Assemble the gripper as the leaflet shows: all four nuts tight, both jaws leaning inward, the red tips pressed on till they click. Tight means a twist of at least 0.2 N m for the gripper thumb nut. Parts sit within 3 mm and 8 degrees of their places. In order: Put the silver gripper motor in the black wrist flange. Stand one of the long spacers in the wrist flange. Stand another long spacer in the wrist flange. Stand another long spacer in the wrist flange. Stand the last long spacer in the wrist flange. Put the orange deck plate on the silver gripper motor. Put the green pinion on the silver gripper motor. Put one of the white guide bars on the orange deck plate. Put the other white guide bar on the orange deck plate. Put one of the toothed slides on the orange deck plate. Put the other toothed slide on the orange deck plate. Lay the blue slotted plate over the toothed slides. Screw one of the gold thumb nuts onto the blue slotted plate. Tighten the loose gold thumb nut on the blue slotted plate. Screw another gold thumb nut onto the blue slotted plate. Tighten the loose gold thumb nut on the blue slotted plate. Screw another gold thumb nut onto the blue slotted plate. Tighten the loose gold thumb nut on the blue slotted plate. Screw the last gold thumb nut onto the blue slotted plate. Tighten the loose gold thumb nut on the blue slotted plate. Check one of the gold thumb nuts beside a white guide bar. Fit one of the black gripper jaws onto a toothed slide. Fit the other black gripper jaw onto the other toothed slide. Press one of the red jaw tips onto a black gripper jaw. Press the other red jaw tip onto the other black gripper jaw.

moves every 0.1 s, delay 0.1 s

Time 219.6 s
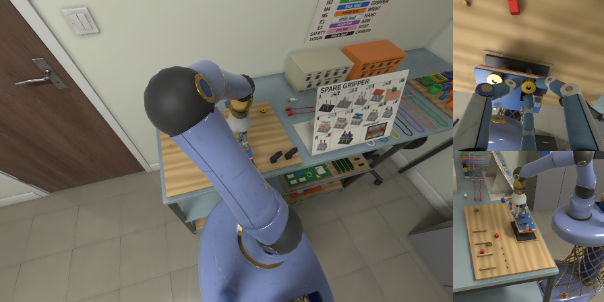C557 R512651364500600500599500516029t500478647i520511647m481511647e488543301 E485557

R500500500500445500500
R500499500500446500500
R500499500500447500500e518491501
R500499500500446500500
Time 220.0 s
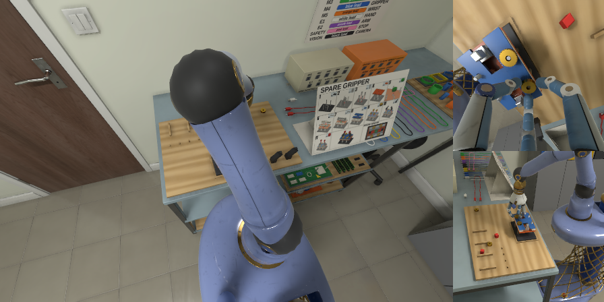C557 R512651364501600500555500584029t500478647i520511647m481511647e497538301 E485557

R500500500500446500500
R501500500500446500500
R500500500500446500500
R500500500500446500500e513497502
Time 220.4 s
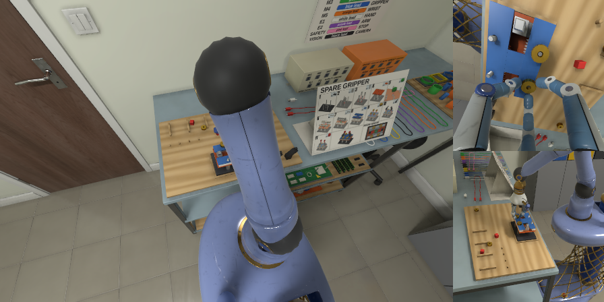C557 R512651364501600500475500597029t500478647i520511647m481511647e505535302 E485557

R500499500499446500500
R500499500499446500500
R500500500500446500500
R500500500500446500500
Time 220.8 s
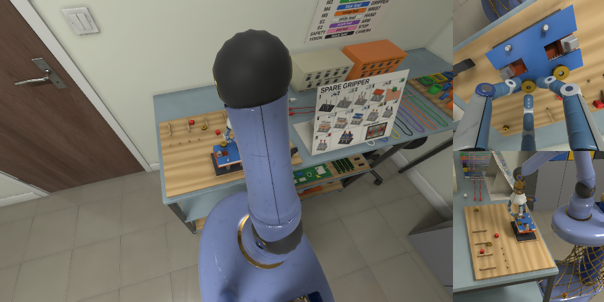C557 R512651364500600500412501547029t500478647i520511647m481511647e511534303 E485557

R500500500500446500500
R500500500500446500500
R500500500500448500500e506499501
R500502500500456500500
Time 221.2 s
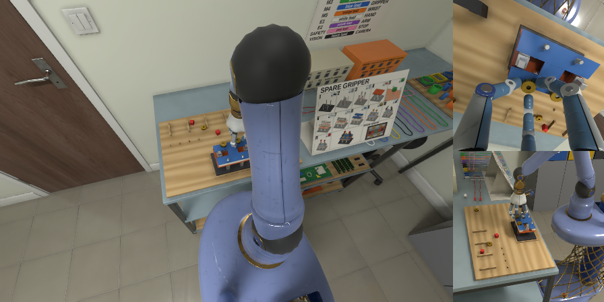C557 R512651364500600500405500468029t500478647i520511647m481511647e515533304 E485557

R500505500500466500500
R500504499500481500500
R500501499500494500500
hold
